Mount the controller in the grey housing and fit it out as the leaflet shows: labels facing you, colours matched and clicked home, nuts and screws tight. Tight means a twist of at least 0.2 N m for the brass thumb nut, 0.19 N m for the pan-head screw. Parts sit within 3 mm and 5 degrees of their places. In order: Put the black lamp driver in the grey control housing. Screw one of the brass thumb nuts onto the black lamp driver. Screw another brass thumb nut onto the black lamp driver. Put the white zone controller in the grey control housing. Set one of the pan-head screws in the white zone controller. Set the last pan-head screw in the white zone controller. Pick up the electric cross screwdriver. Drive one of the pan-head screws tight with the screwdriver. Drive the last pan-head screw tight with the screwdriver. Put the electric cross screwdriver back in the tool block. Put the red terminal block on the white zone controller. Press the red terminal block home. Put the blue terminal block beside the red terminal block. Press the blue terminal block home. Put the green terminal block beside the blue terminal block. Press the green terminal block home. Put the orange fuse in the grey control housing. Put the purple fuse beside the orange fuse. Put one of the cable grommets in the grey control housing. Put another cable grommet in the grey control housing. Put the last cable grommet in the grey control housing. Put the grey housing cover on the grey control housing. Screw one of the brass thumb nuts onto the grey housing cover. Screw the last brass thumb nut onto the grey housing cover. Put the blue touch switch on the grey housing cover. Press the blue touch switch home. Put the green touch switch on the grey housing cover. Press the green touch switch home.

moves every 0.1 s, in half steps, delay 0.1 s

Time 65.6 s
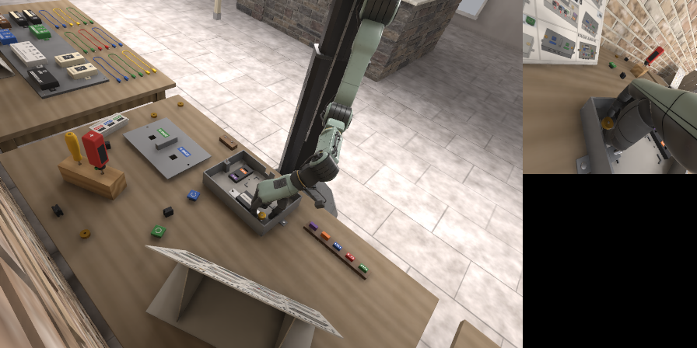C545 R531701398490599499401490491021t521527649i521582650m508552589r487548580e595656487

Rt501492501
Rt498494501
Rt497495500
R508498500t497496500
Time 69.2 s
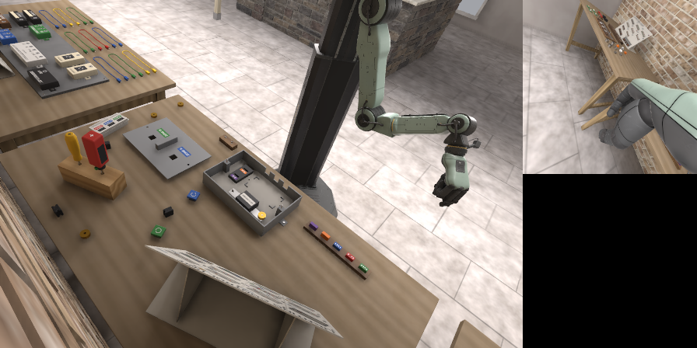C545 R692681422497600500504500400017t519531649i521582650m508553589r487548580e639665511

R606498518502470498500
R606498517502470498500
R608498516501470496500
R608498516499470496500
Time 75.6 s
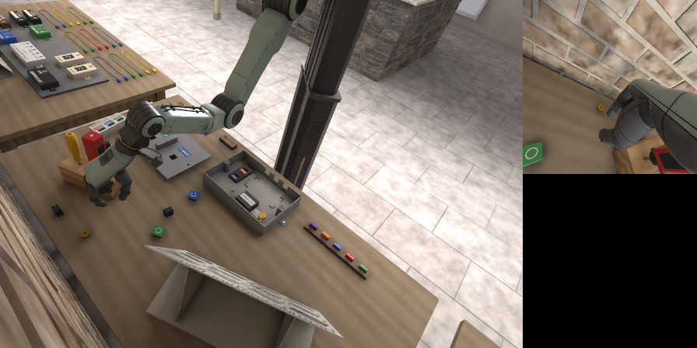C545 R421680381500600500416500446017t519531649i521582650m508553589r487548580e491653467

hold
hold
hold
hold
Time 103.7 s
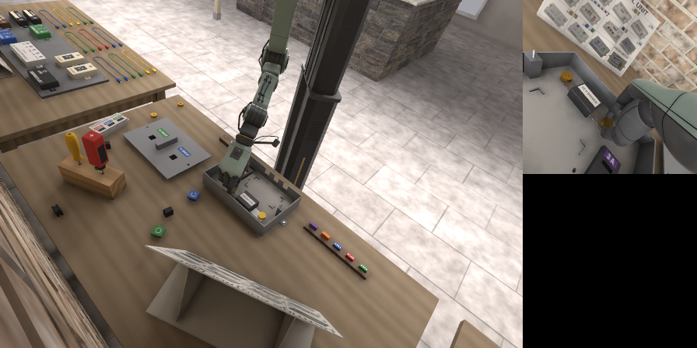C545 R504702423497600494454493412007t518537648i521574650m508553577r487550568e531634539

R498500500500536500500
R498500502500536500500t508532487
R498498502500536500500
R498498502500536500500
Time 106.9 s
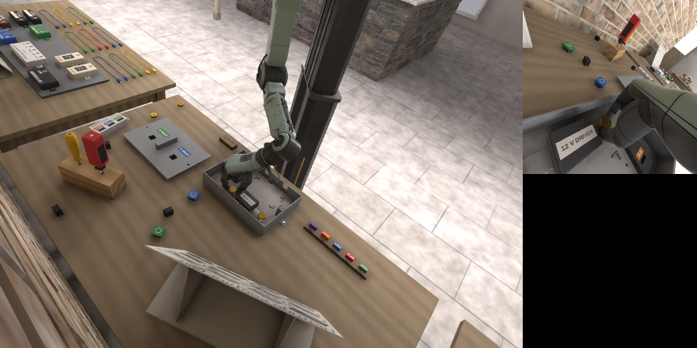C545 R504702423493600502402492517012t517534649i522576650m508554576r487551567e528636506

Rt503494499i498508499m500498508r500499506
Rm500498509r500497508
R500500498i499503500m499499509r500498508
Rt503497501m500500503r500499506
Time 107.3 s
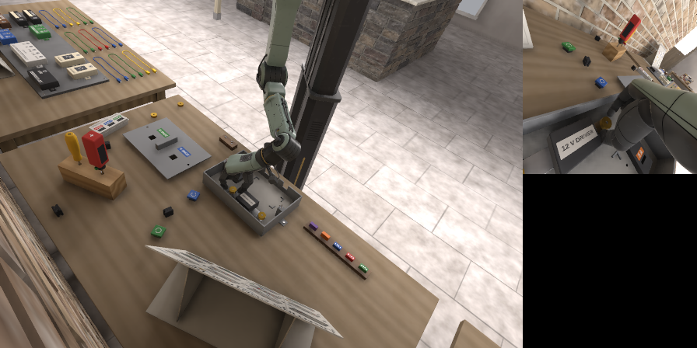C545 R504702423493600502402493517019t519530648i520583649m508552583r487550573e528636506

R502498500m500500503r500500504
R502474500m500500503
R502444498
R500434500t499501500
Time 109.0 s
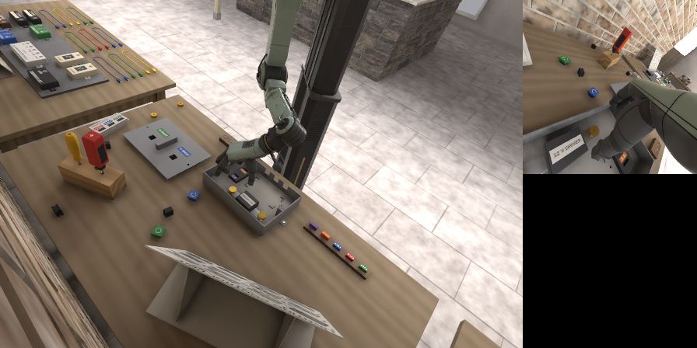C545 R504687423493600502402493516096t520496649i527620651m505602649r487548579e528636507

Rm501509499
Ri500501500
hold
hold
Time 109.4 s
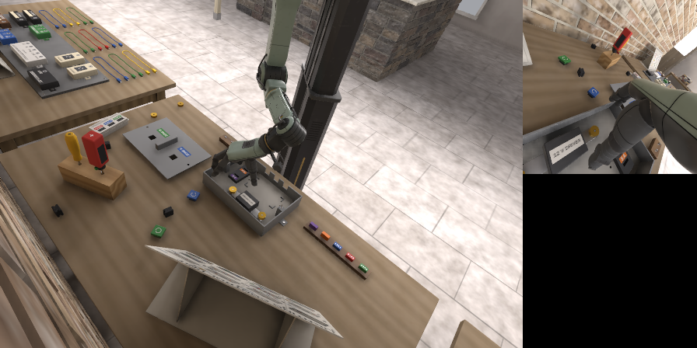C545 R504687423493600502402493516115t520487648i531625649m508626650r487548579e528636507

R467498517500502500500t500505501i500499500m500498500
R434498534500504498500t500509501i500496500m500495500
R415498544500508498500t500512501i500494500m500491500
R406498548498508500500t499511500i500494499m500490500
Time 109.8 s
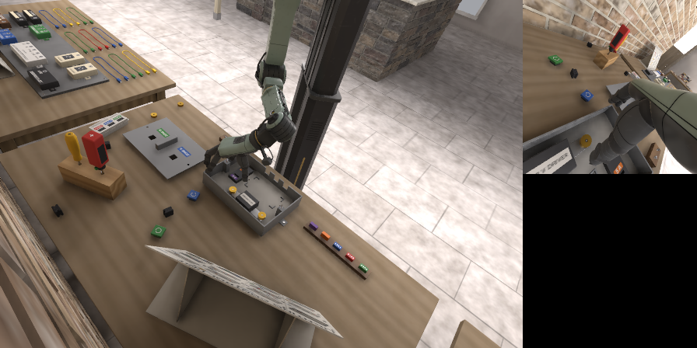C545 R495687428494600502402494519107t520494649i530618651m508622650r487548579e527636510

R402500549498508500500t499511500i500494498m500489500
R404500549500508500500t499511500i500493499m500489500
R404500549500508502500t500506500i501492500m500489500
R402500549498508502500t500505500m500495500
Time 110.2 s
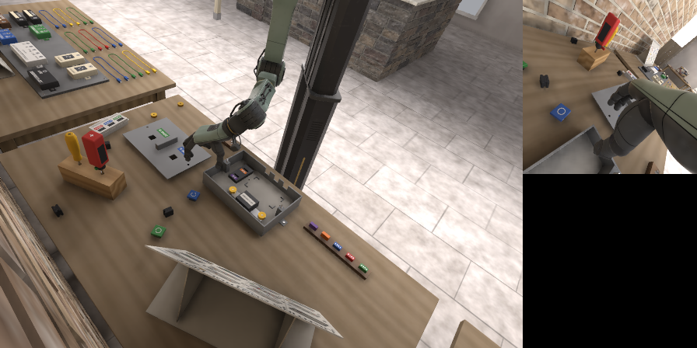C545 R474687439496600501403496525082t519508649i530610650m508608650r487548579e527636518

R402498549498508502500i500495500m500495500
R402498551500508502500i500495500m500496500
R402500551500508502500i500495500
R402500549500510502500t500505500i500498500
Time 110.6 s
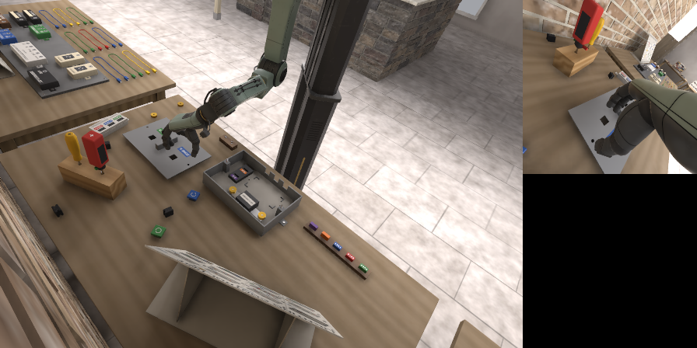C545 R453687450497600501405497530072t519511649i531603650m508602650r487548579e528636519

R402500549500510502500t501500500i500499500
R402498549500508502500
R404498549500508502500t500498500
R402498549500508502500
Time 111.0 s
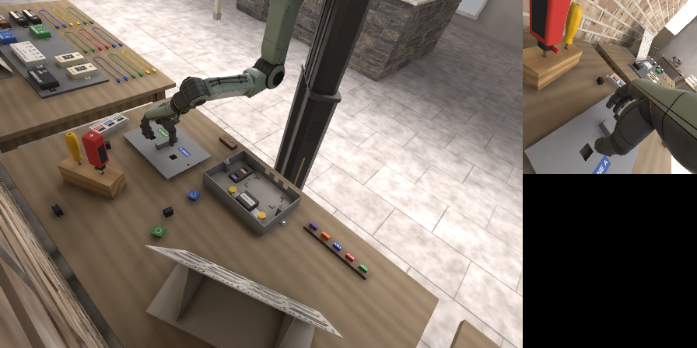C545 R431687461498600500407498536070t520512649i531601650m508601650r487548579e525636514

R402500549500508502500
R402498549500508502500
R402498549500508500500
R402498549500508500500
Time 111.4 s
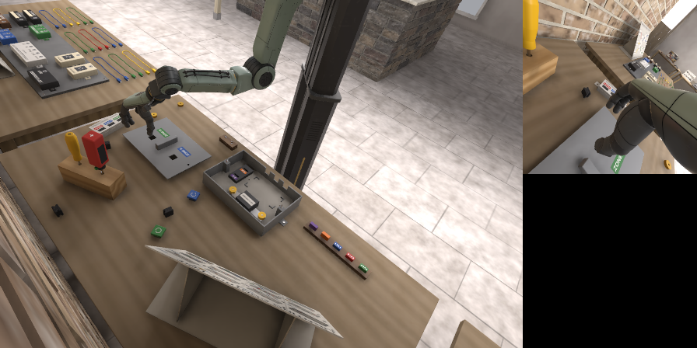C545 R410687472499600500409499542070t520512649i531601650m508601650r487548579e515635509

R402500549500508502500
R402500549502508502500
R404504547502508500500
R409510546500508500500
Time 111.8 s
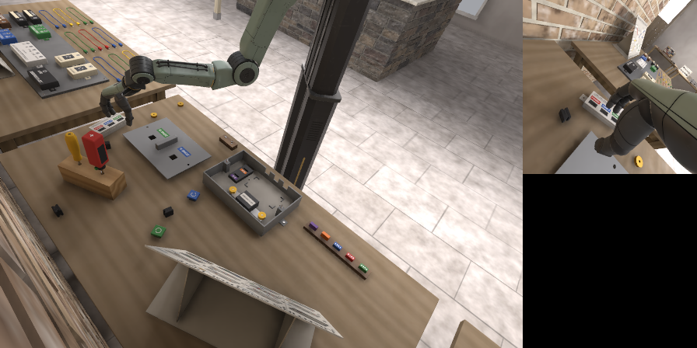C545 R389687483500600500412500547070t520512649i531601650m508601650r487548579e500632505

R432518535500506502500
R454522524500504502500
R478514511
R493504504
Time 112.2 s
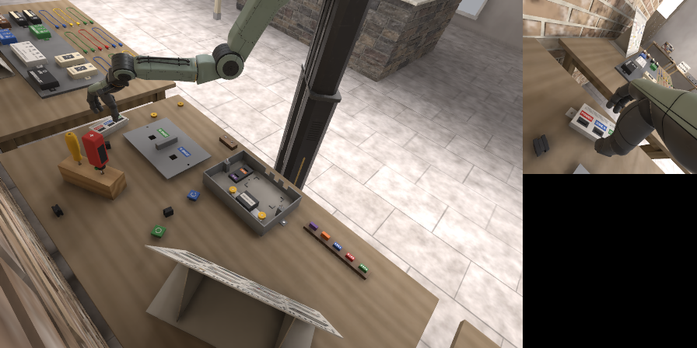C545 R376692490501600500414501551070t520512649i531601650m508601650r487548579e486627504

hold
hold
hold
hold
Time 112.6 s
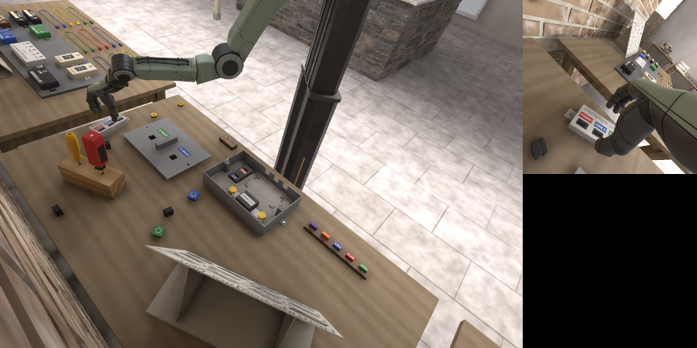C545 R375692490500600500414500551070t520512649i531601650m508601650r487548579e486627504

hold
R500518500
R500538500
R500542500
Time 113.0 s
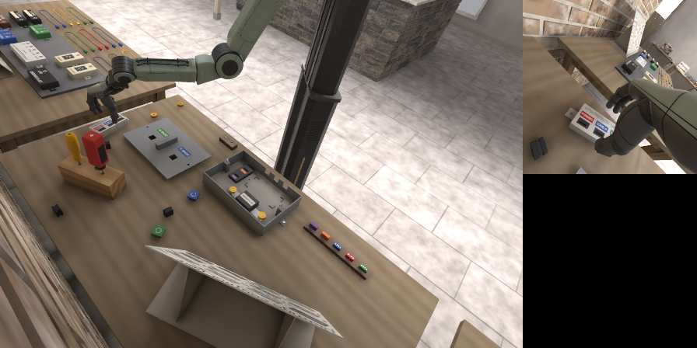C545 R375695490500600500414500550070t520512649i531601650m508601650r487548579e485627504

R500534500
R500526500
R500518500
R500508500
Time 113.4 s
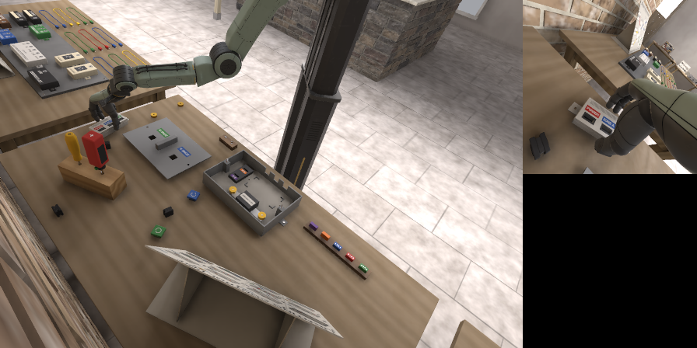C545 R375702490501600500414500551070t520512649i531601650m508601650r487548579e484626503

R500502500
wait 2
Rt500502500i500498500m500498500
Rt500505500i500495500m500495500
Ri500495500
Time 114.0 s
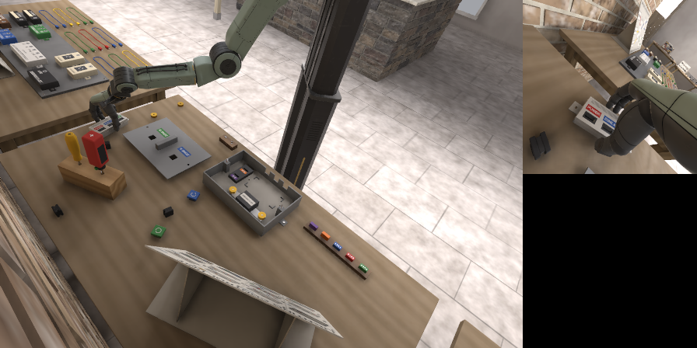C545 R375703490500600500414500551069t520512649i531600650m508600650r487548579e484626503

Rt500504500i500495500m500495500
Rt500504500i500495500m500495500
Rt500504500i500495500m500495500
Rt500504500i500495500m500495500
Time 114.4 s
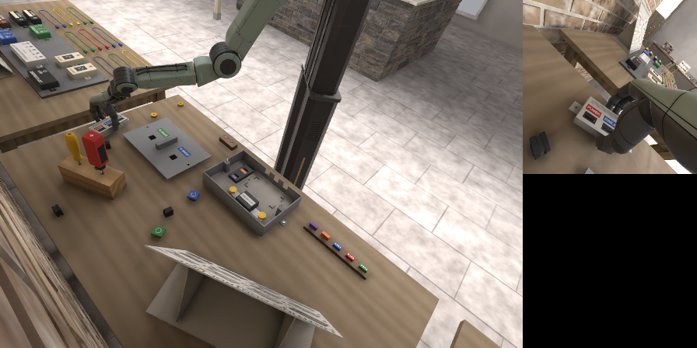C545 R375703490500600500414500551057t520518649i531594650m508593650r487548579e484626503

Rt499500500i500499500m501500500
Rt500512498i499495499m500495498r500500499
Rt502525495i499489498m500490497r500500496
Rt503534492i499484497m499485496
Rr500500496
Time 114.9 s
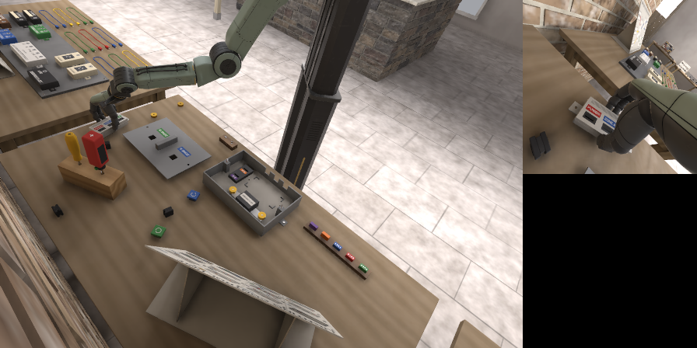C545 R375703490500600500414500551052t520520648i531592650m508592649r487549577e484626503

Rt503533492i498482497m499482496r500500497
Rr500500497
Rr500501497
R500494500r500501497
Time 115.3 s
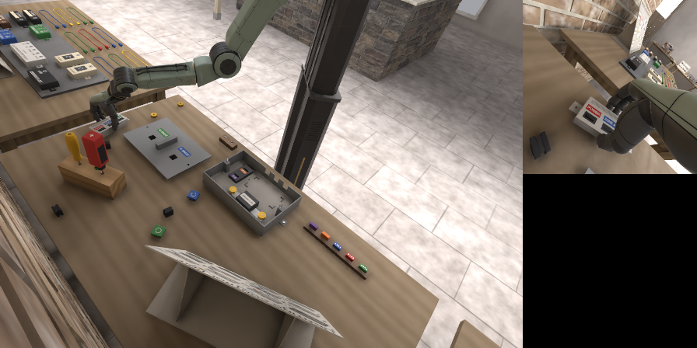C545 R375703490500600500414500551052t520520649i530591650m508591650r487549573e484626503

R500464500
R502430500m500484495r500501497
R511408494500498500500
R526406486500494500500
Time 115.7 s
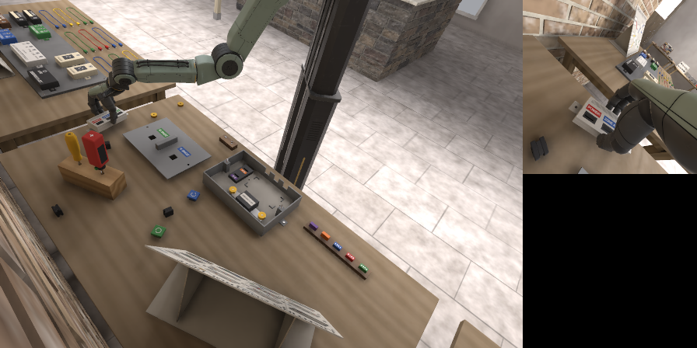C545 R376692490500600500414500550052t520520649i530591650m508591650r487550569e486627504

R549420471500486500500t502534492r500501498
R571442458502480500500
R586464451502478498500
R591482448500478498500
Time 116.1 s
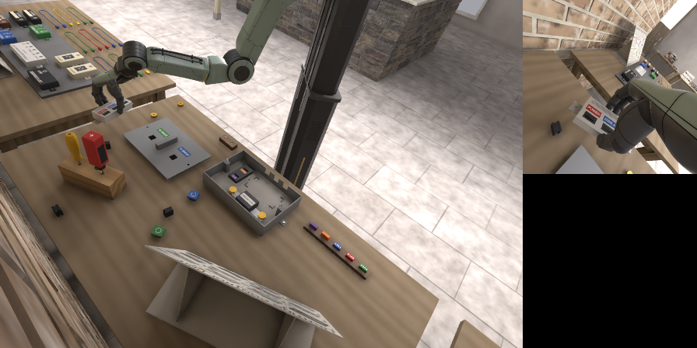C545 R388677483499600500409499540052t520520649i530591650m508591650r487551567e496631505

R593492448500476498500
R593498448500474498500
R595500445500474498500
R595500445500476498500
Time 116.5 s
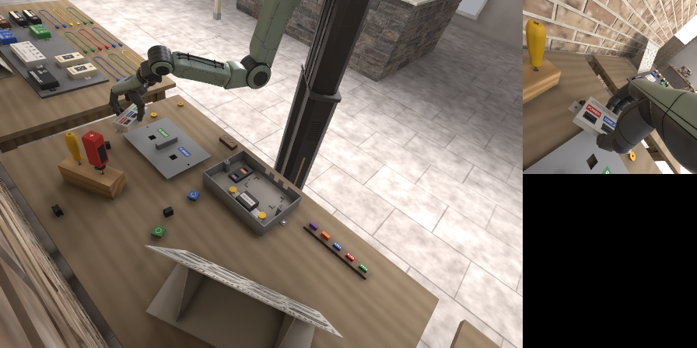C545 R408675471499600500403499523052t520520649i530591650m508591650r487551567e511635508

R593500446500476498500
R593502446500476498500
R593502448500476498500
R595500447500474498500
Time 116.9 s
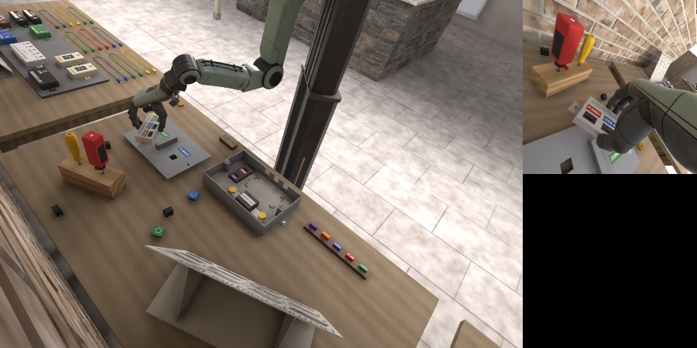C545 R428675459499600501400499505052t520520649i530591650m508591650r487551567e523636514

R598500449499474496500
R598500453499476496500
R600500459498476498500
R601500464498474498500
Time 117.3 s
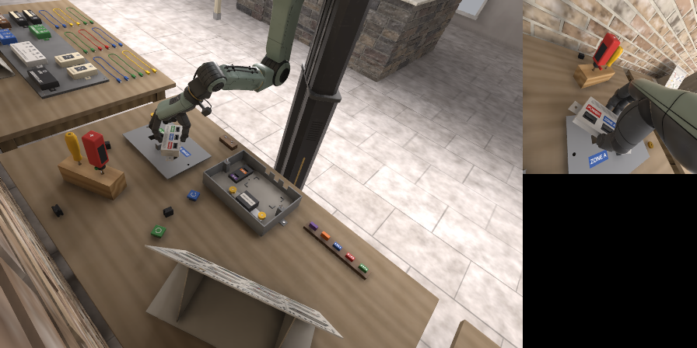C545 R450675447499600501401499487052t520520649i530591650m508591650r487551567e531636521

R602500470500474498500
R605500474499474496500
R605500476499474496500
R605500476500476498500
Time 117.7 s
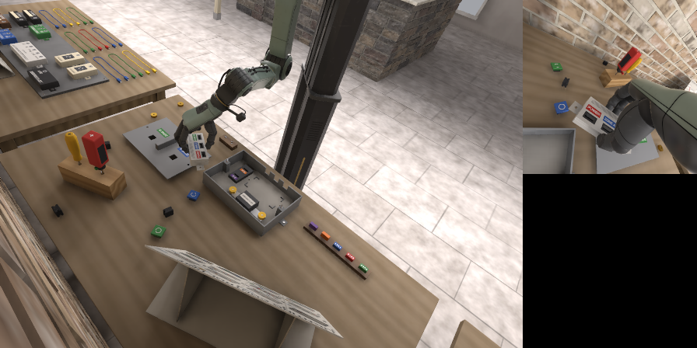C545 R472675441499600501405499468052t520520649i530591650m508591650r487551567e534635531

R605500476500476498500
R605502476499474496500
R605500476499474496500
R605500476499476496500
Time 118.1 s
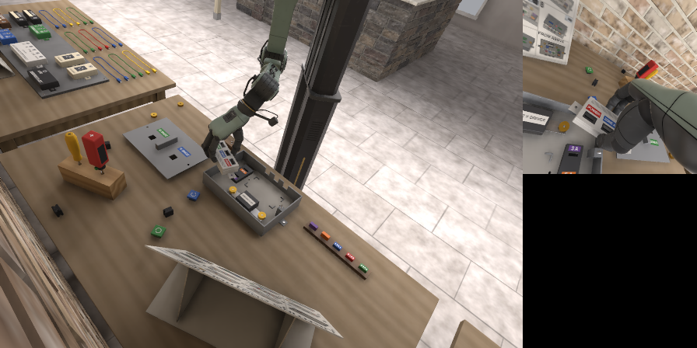C545 R495675435499600500413499451052t520520649i530591650m508591650r487551567e530634538

R605504476499476496500
R605508476502476498500
R601520475502476498500
R595538476499476496500
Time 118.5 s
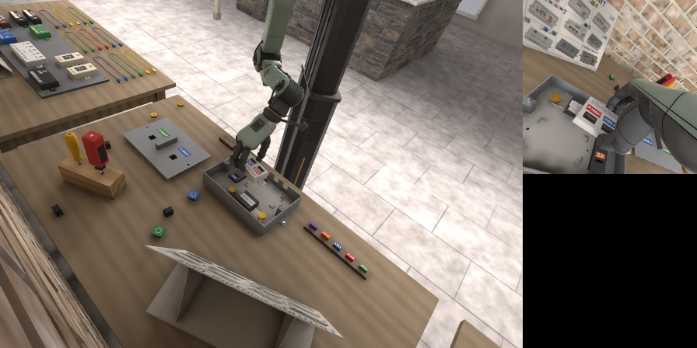C545 R518677430499600500423499436052t520520649i530591650m508591650r487551567e523634536

R574560484499482496500
R553574489500488498500
R527572494500492498500
R510558498
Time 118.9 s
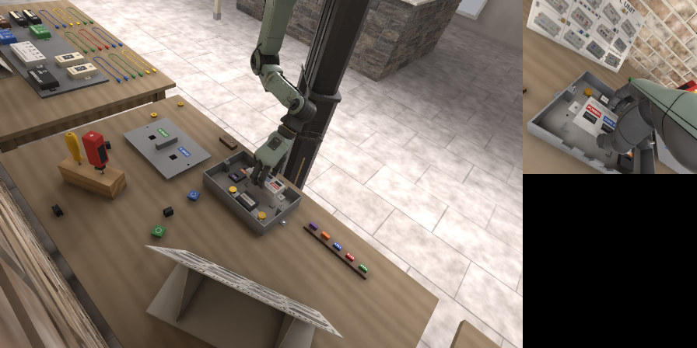C545 R533690426499600500431500428052t520520649i530591650m508591650r487551567e521635532

R500532500
R500508500500500498500
hold
hold
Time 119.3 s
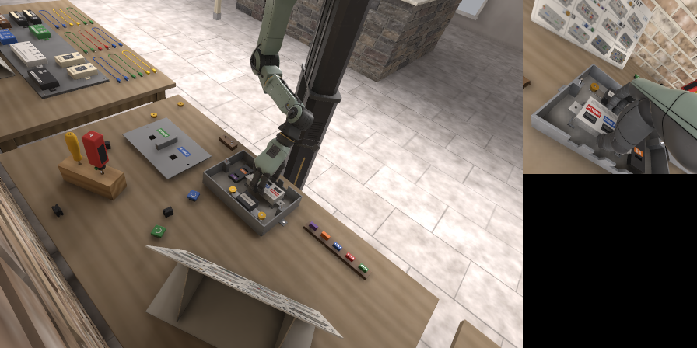C545 R533696426500600500432500427052t520520649i530591650m508591650r487551567e521635532

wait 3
R500502500
R500506500
R500508500502498502500
R500510500
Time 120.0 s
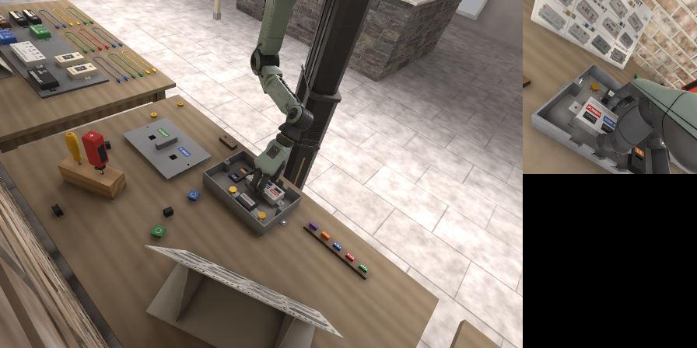C545 R533697426500600500432500427052t520520649i530591650m508591650r487551567e521635532

R500512500
R500510500
R500508500
R500506500
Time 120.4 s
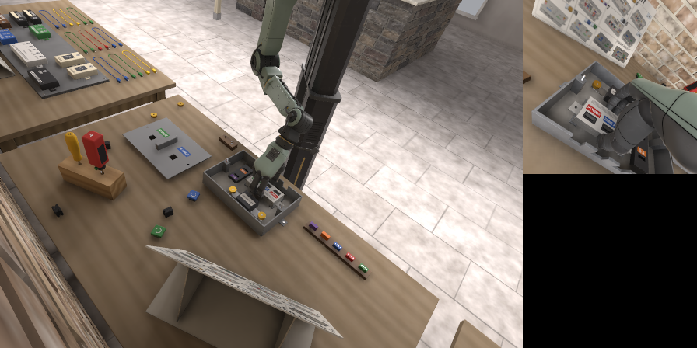C545 R533700426500600501432501426052t520520649i530591650m508591650r487551567e521635531

hold
hold
R500500500
hold
hold
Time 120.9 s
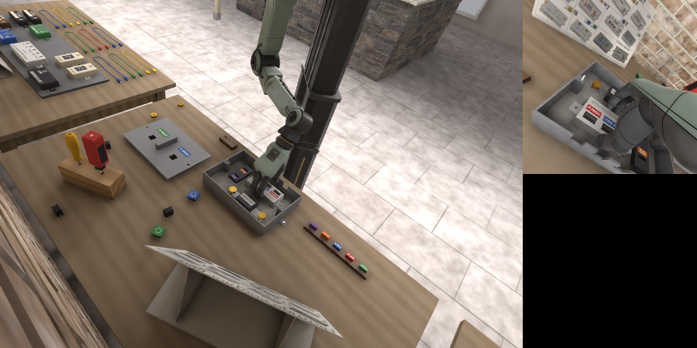C545 R533700426500600501432501427052t520520649i530591650m508590650r487551567e521635531

Rt501534492i500484497
R500500500
hold
Rt500519497i499491499m499491498
Rt500502500i499499500m500499500
Rt500499500i499501500m500501500
hold
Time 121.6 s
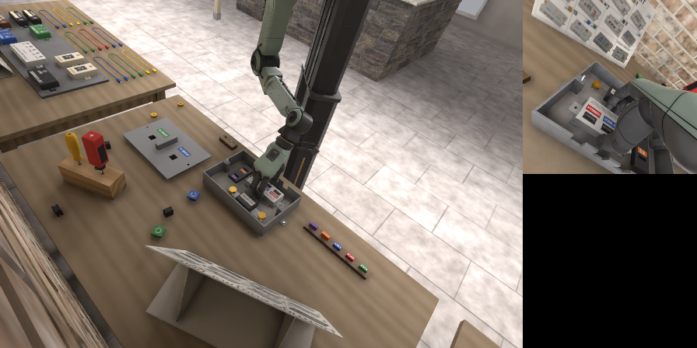C545 R533700426500600501432501427054t519518649i531591650m508591650r487551567e521635531

Rt500500499i500501500m500501500
Ri500501500
Rt500496500i500505500m500504500
Rt500494501i500507500m500508500r500498505
Ri500505500m500506500r500497508
Rt500499500r500497508
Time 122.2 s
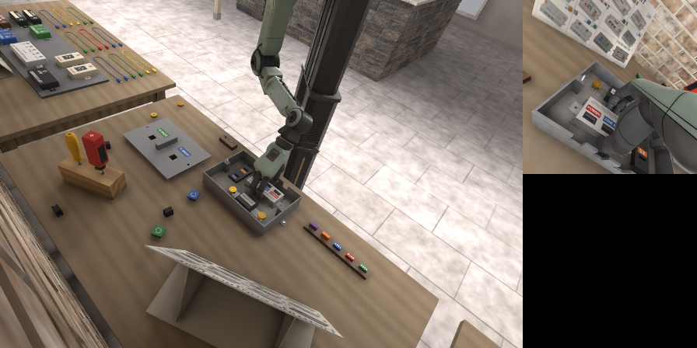C545 R533700426500600501432501426063t519514649i531597650m508596650r487551568e521635531

Rr500499507
Rt500502500m500503500r500500505
Rt500501500
hold
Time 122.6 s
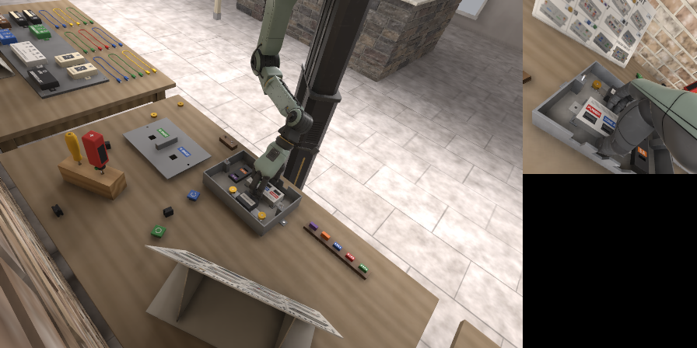C545 R533700426500600501432501427066t519513649i531599650m508597650r487548578e521635531

R494486501r500500501
R484458501m500503500
R459444500m500501500
R427452501502500502500m500499500
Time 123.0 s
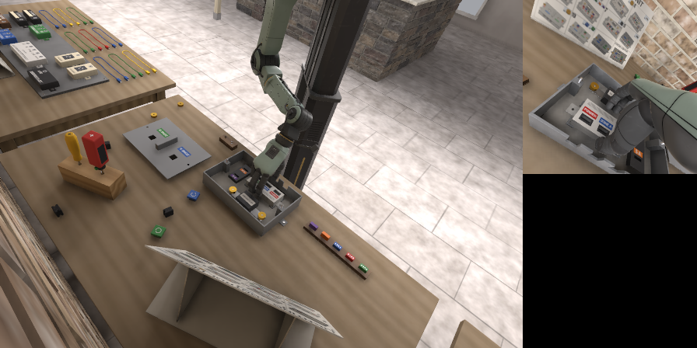C545 R532695426500600501432501426067t519514649i531599650m508600650r487548580e521635532

R407466503503500504500
R403480504501500504500
R403488504501500504500
R402494502501500506500
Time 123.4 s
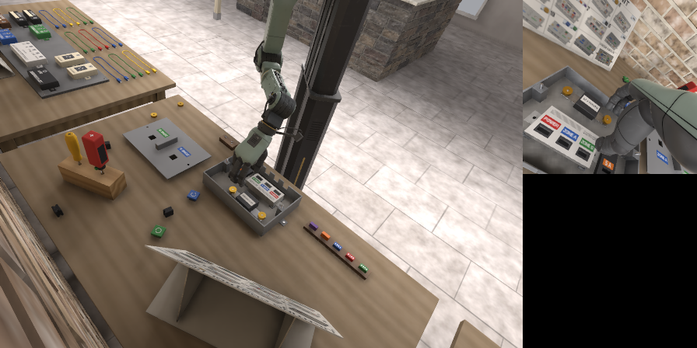C545 R513687427499600503432501426066t519514649i531599650m508599650r487548580e526634537

R402496502501502506500
R401498505503502505500
R399498507
R396498512501500506500
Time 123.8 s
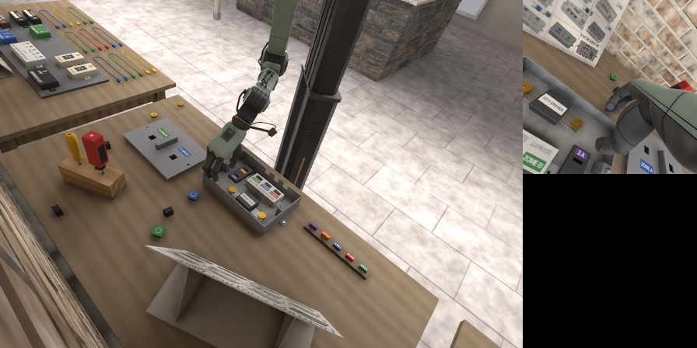C545 R491686428497600504432501427066t519514649i531599650m508599650r487548580e531635534

R395498518501500506500
R398498528503500505500
R399498534503500505500
R403500545503500505500
